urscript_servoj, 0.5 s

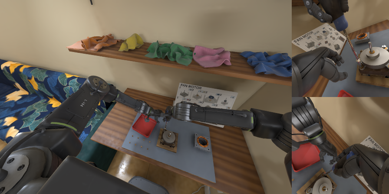R joints 86 26 -107 111 45 -62 88, 479 12 248, -8 9 -99, 96 26 -6, 20, tips 12 22 104, 20 53 105, 5 57 105, -8 36 46, -18 35 43. L joints 82 28 -133 81 44 12 56, 518 45 126, -7 -32 -94, -59 78 -22, 26, tips 12 -20 104, 20 -59 106, 5 -58 105, -8 -34 55, -18 -33 50. Torso joints 841. Base. Camera 132 27 753, 66 23 -71, 33 -94 0
servoj([1.4971, 0.4503, -1.8592, 1.9364, 0.7806, -1.0835, 1.5346]) # right
rq_move(193) # right
set_thumb([0.012, 0.022, 0.104]) # right
set_index([0.020, 0.053, 0.105]) # right
set_middle([0.005, 0.057, 0.105]) # right
set_ring([-0.008, 0.036, 0.046]) # right
set_little([-0.018, 0.035, 0.043]) # right
servoj([1.4329, 0.4811, -2.3206, 1.4171, 0.7707, 0.2042, 0.9726]) # left
rq_move(173) # left
set_thumb([0.012, -0.020, 0.104]) # left
set_index([0.020, -0.059, 0.106]) # left
set_middle([0.005, -0.058, 0.105]) # left
set_ring([-0.008, -0.034, 0.055]) # left
set_little([-0.018, -0.033, 0.050]) # left
set_torso([0.841])
set_base([0.000, 0.000, 0.0000])

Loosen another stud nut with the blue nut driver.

servoj([1.4858, 0.4502, -1.8645, 1.9301, 0.7695, -1.0733, 1.5280]) # right
rq_move(242) # right
set_thumb([0.011, 0.032, 0.102]) # right
set_index([0.020, 0.052, 0.105]) # right
set_middle([0.005, 0.050, 0.103]) # right
set_ring([-0.009, 0.035, 0.047]) # right
set_index([0.020, -0.059, 0.105]) # left
set_middle([0.005, -0.059, 0.105]) # left
set_ring([-0.008, -0.034, 0.056]) # left
set_little([-0.018, -0.033, 0.049]) # left
set_base([0.000, 0.000, 0.0004])
